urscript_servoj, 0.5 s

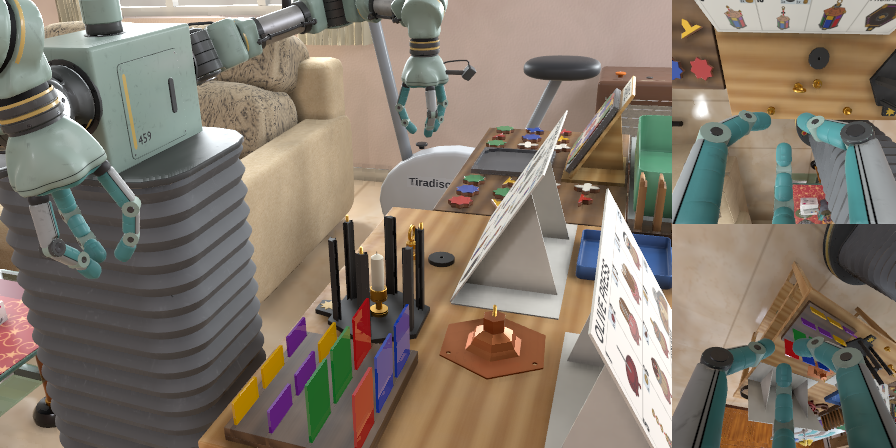R joints 11 112 -2 111 -91 94 79, 362 -460 1109, 18 14 -97, -3 99 14, 23, tips 0 -20 147, 17 10 146, -17 10 146. L joints 112 61 -107 98 -115 109 -59, 477 385 1019, 0 0 -100, 51 -86 0, 33, tips 0 25 146, 21 -12 147, -21 -12 147. Torso joints 361. Base. Camera 852 -962 1412, -37 84 -40, 92 38 -6
servoj([0.1936, 1.9478, -0.0301, 1.9368, -1.5816, 1.6417, 1.3787]) # right
rq_move(213) # right
set_thumb([0.000, -0.020, 0.147]) # right
set_index([0.017, 0.010, 0.146]) # right
set_middle([-0.017, 0.010, 0.146]) # right
servoj([1.9487, 1.0681, -1.8761, 1.7171, -2.0062, 1.9111, -1.0240]) # left
rq_move(195) # left
set_thumb([0.000, 0.025, 0.146]) # left
set_index([0.021, -0.012, 0.147]) # left
set_middle([-0.021, -0.012, 0.147]) # left
set_torso([0.361])
set_base([0.000, 0.000, 0.0000])

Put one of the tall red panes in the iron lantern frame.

servoj([0.5232, 1.6684, -0.1562, 1.9063, -1.7150, 1.7336, 1.2276]) # right
rq_move(212) # right
set_thumb([0.000, -0.020, 0.146]) # right
set_index([0.017, 0.010, 0.147]) # right
set_middle([-0.017, 0.010, 0.147]) # right
servoj([1.9476, 1.0671, -1.8764, 1.7161, -2.0066, 1.9102, -1.0239]) # left
rq_move(194) # left
set_thumb([0.000, 0.024, 0.146]) # left
set_middle([-0.022, -0.013, 0.147]) # left
set_base([0.000, 0.000, 0.0001])
